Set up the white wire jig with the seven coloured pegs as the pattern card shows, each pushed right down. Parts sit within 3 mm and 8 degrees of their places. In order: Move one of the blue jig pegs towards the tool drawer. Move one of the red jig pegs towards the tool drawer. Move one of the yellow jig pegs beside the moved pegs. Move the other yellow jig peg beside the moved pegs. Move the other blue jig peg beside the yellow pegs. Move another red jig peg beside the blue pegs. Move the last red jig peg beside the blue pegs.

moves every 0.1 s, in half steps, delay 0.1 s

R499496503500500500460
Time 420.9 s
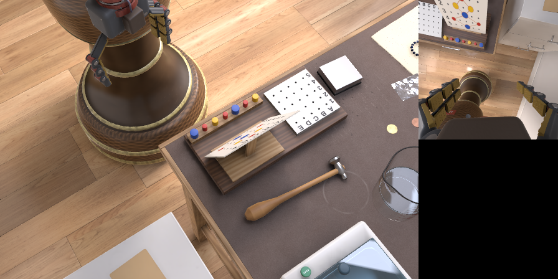C565 R461684375501600500431500428132e438540445

R503500501500494500460
R510504497500486500460
R521514488500470500500
R535524481500450500460
R543532474500436500460
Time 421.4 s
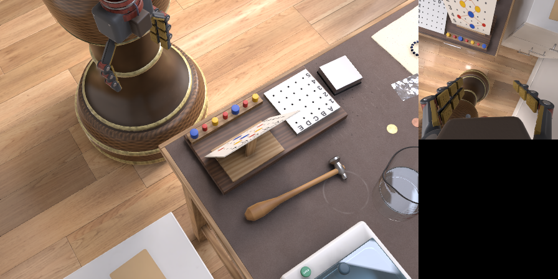C565 R464686373501600500442500418115e440541443

R549536473500428500460
R550536470498424501460
R553536471497422499460
R551538472499424498460
R547540474499424498460
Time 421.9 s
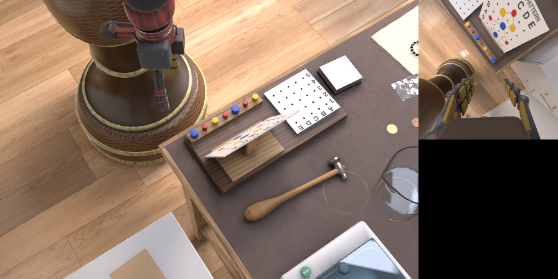C565 R477696366500600500503500400069e448549432

R539542476499430498462
R532542483499438498500
R523548488499456498500
R519556492499474498500
R512566493
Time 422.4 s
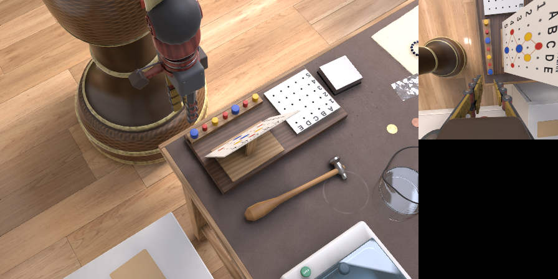C565 R486708360500600500552500414027e455559423

R509570495
R504560500
R501542502
R501518502
R499504503
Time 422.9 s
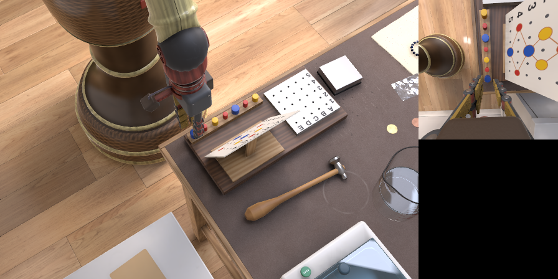C565 R488723359500600500554500416027e460569415

R499498503
hold
hold
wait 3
R500494504
R500492504
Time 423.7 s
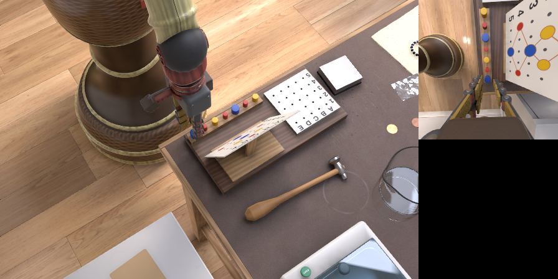C565 R487724359500600500553500415027e460570415

hold
hold
hold
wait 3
R499506503
R500516504
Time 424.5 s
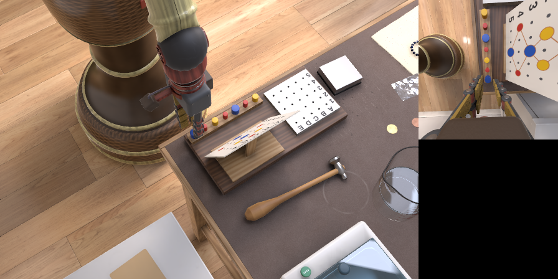C565 R488723359500600500553500415027e460569415

R500524504
R499524503
R499520503
R499512503
R501504502
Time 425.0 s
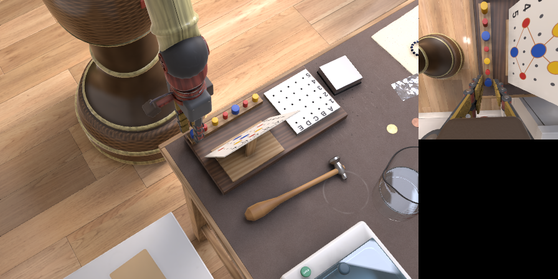C565 R488729360500600500553500415027e461573413

hold
hold
R499498503500498500487
hold
hold
hold
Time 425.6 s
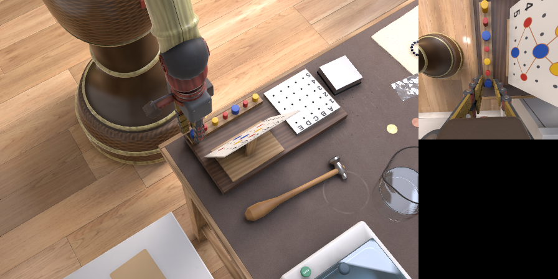C565 R488730360500600500554500416027e461574412

hold
hold
hold
hold
R501498502500500500495
hold
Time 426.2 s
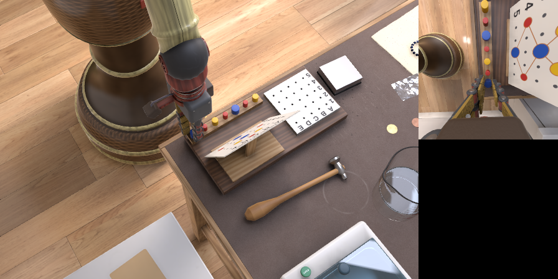C565 R488730360500600500554500416017e461574412

hold
R499486503
R499474503
R507458505
R521452514
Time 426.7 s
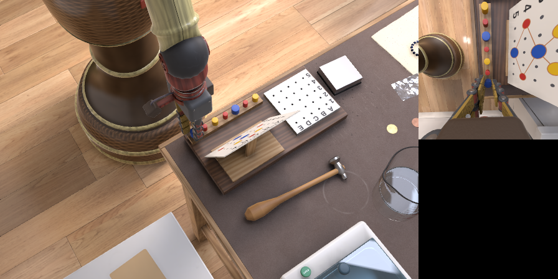C565 R488728360500600500554500416017e461572413

R553458530
R581474547
R599488555
R602494558500500500500
R602498558
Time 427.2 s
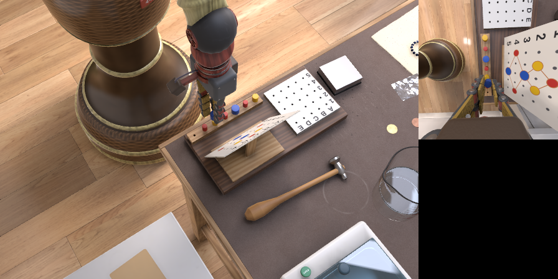C565 R502721368500600500554500416017e468568421

R602496558
R604496557
R601496556
R590500551
R579502544
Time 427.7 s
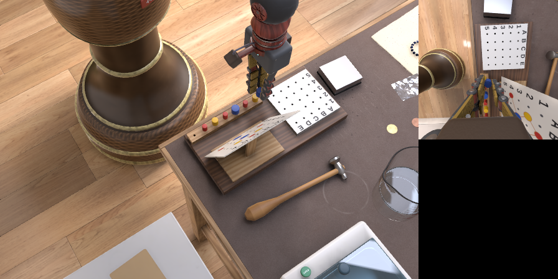C565 R530721384499600500554500416017e484570431

R562506534
R547510527
R527516515
R513516507
R501516502
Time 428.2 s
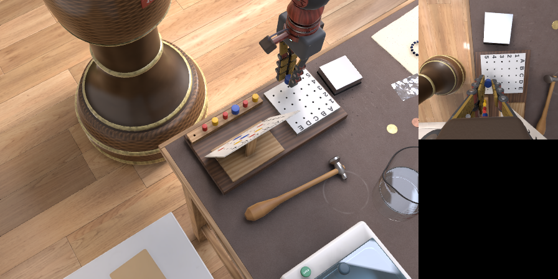C565 R543723391500600500554500416017e491574434

R498510501
hold
R497500499
hold
hold
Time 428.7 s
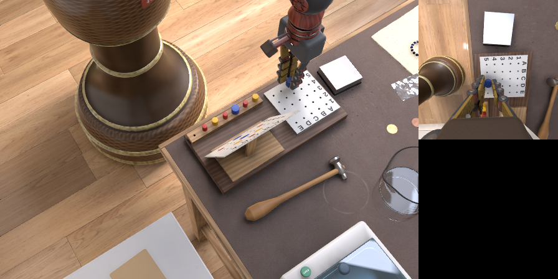C565 R544726391500600500554500416017e492576433

hold
hold
hold
R496496500
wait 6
R496498502
R497500504
hold
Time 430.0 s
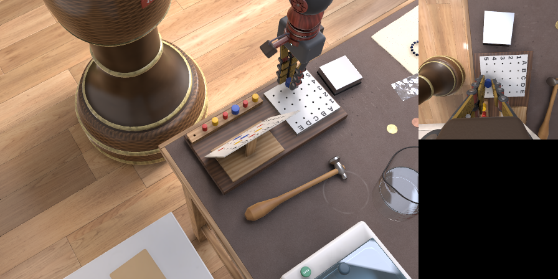C565 R544726391500600500554500416017e492576433

R499500503
R498504501
R496508502
R496510500
R497510499
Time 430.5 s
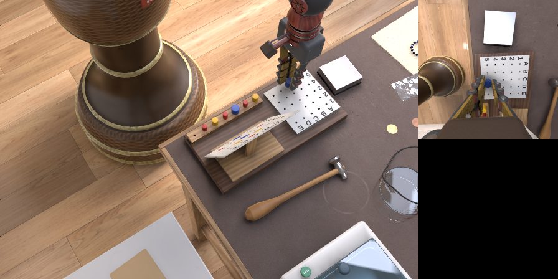C565 R544728392500600500554500416017e492577433

R497510499
R497506499
hold
R498500501
hold
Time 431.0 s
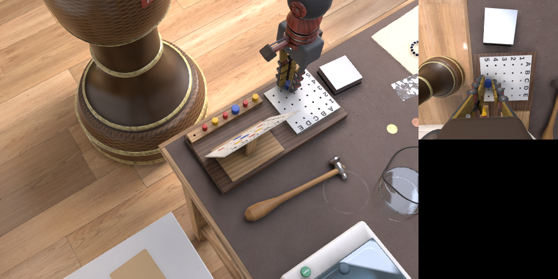C565 R544730392500600500554500416017e493578432

hold
R497500499500500500510
R497500499500500500506
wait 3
R498496501
R496488502
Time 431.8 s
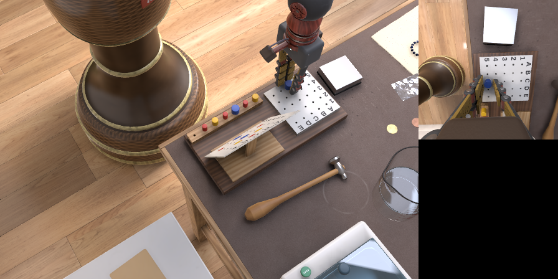C565 R544731391500600500554500416027e493579432

R496476500
R482466492499498498492
R459462479500496500500
R432470467500492500500
R415482453500488500500
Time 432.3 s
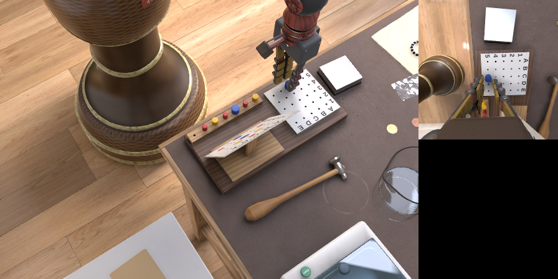C565 R540726390500600500555500417019e490574432

R404494450500486500500
R402498446500484500500
R403498448501484502500
R401498449501486502500
R402498451499486503500
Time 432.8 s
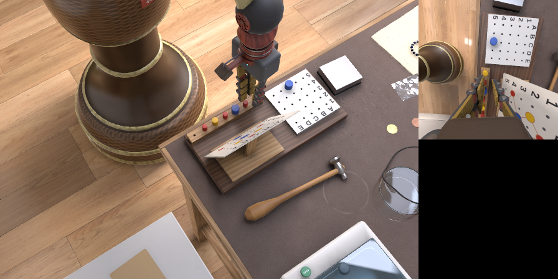C565 R516724376501600500566500425019e474570423

R405498452498486501500
R419498456498488501500
R434498463498490501500
R455500477498492501500
R475502488
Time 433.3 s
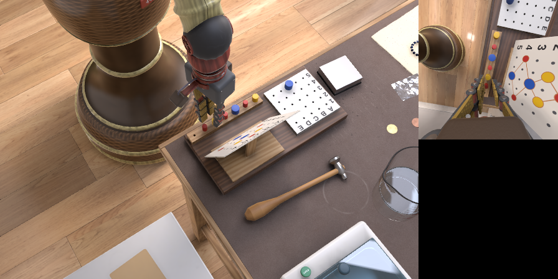C565 R495724364501600500573500432019e464570417

R491504496
R498500501
hold
hold
hold
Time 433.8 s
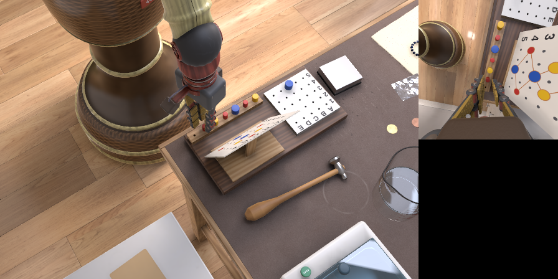C565 R493725363500600500574500433019e464570417

hold
hold
hold
R502498504
hold
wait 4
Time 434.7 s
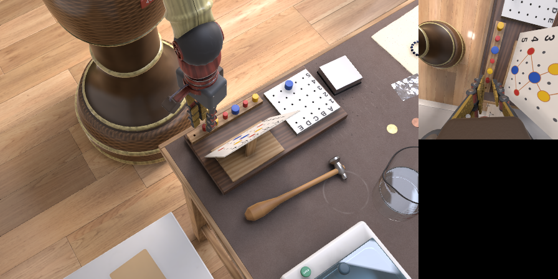C565 R494725363500600499574500433019e464571417

hold
R499500503
R499506503
R499512503
R499516503
R499516503
R499512503
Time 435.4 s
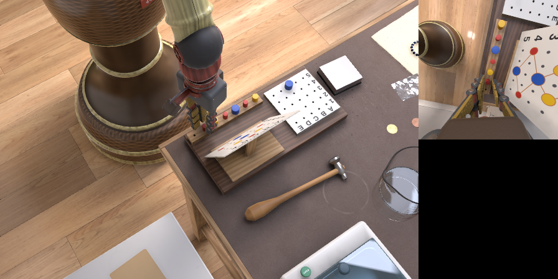C565 R494728363500600500574500433019e465572416

hold
hold
R499496503500500500489
hold
hold
hold
